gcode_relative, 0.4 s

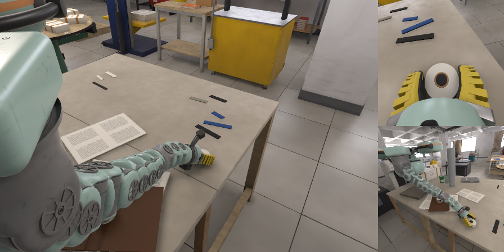R 594 473 19, 63 52 -58, 63 -78 -1, 59. Camera 391 -196 666, 18 78 -59, 98 -20 2

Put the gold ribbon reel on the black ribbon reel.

G91 G1 X0.8 Y-0.9 Z5.1 A-0.4 B-0.3 C-0.1 S48.7
